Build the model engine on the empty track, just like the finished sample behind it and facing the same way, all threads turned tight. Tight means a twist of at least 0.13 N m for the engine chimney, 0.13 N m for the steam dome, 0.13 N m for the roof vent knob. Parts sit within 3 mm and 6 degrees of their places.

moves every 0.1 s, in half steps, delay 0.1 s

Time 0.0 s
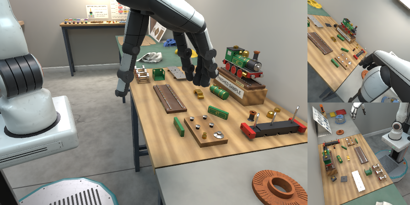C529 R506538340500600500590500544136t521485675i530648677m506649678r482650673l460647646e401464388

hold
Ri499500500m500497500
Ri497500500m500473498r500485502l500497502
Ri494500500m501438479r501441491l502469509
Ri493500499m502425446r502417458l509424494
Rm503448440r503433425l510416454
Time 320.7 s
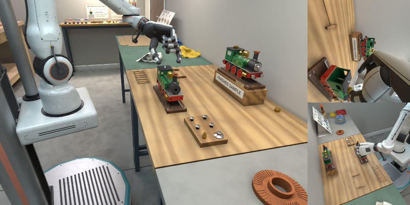C529 R522561459518560422598499521043t521522676i521612678m509561605r486556592l470554583e411474436

R594500456524494494500
R593504458526494493500
R585504461525494492500
R574502465522494492500
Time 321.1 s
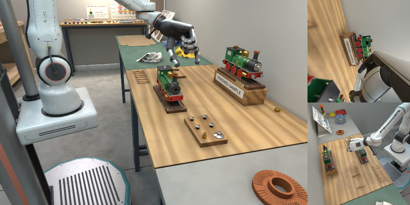C529 R542562451522572434597493523044t521522676i521612678m509562606r486557593l470555584e414474436

R556502474515494494500
R539500481512496495500
R520500491
hold
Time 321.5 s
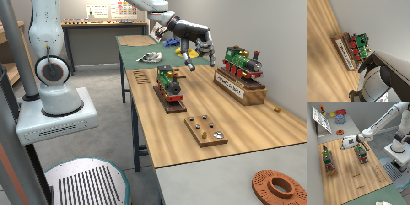C529 R555563446525579444596487525044t521522676i521612678m509562606r486557593l470555584e418475436

hold
hold
hold
hold
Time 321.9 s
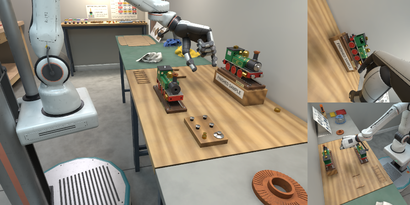C529 R556563445526579445596486525044t521522676i521612678m509562606r486557593l470555584e418475436

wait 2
Rt507503501i500505500m500499501
Rt542524498i502527498m499499521r500499506l500500502
Rt570555480i507555488m496541564r497512548l500499519
Rt565582455i510577465m496617560r490571576l490531557
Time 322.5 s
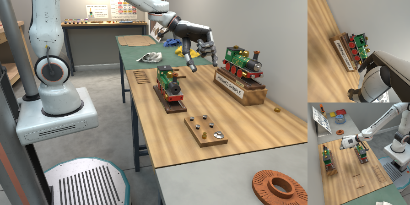C529 R556563445527579445596485525039t551536677i522631677m508560622r486555599l470555586e418475436

Rt524591438i513558465m499642515r488634543l474592551
Rt484571450i510529477m501600476r491630490l473608515
Rt479538472i506509491r499572467l483574482
R497500500t489510494i500498503m500506494l496526484
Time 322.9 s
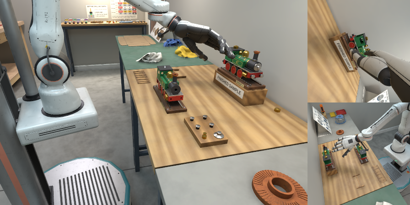C529 R556563445527579445596485525046t595634614i536700642m506703659r474684658l446641644e418475436

Rt500489508i491468527m499468519r502491507l499504497
Rt493469518i487422542m499402522r504429531l503475514
Rt477451516i489387530m502366473r508371502l516415511
Rt458441502i496411509m504398434r509379444l524396469
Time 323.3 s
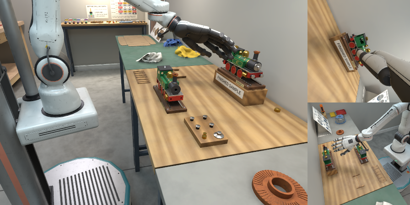C529 R556563446527579445596486525011t581631618i528664670m505663676r476678660l443659634e418475436

Rt461451491i501455497m503459439r507436431l519428445
Rt473470490i501487497r503486460l512478455
Rt490489496i500497499m500499493r501498490l504498484
Rt495495497i501491497m500500497r500500492l501500492
